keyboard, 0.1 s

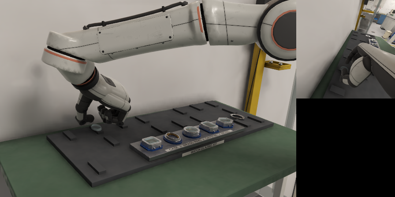R -126 329 804, -25 90 35, 81 0 59, 10, tips 24 45 155, 25 89 156, 9 62 106, -14 57 94, -31 56 85. Base. Camera 370, 2 30 95, 100 -5 0

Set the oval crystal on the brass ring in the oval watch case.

-
